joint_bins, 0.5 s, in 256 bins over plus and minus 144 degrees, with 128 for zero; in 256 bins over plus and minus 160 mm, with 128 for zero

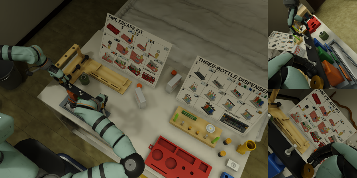R joints 96 67 -68 125 93 -98 108, 505 -133 184, 0 -1 -100, 100 7 0, 33, tips 12 16 105, 20 62 105, 5 61 106. L joints 104 73 -84 108 133 -57 -11, 503 122 183, 1 0 -100, -24 97 0, 33, tips 13 -16 105, 20 -62 105, 5 -61 105. Torso joints 170. Base. Camera 237 -497 1192, 38 25 -89, 54 -84 0

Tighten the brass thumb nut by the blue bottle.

128 128 128 128 128 129 127 75 129 133 128 128 123 128 128 123 128 128 128 128 129 127 129 129 79 128 124 128 128 132 128 128 132 128 128 128 128 128
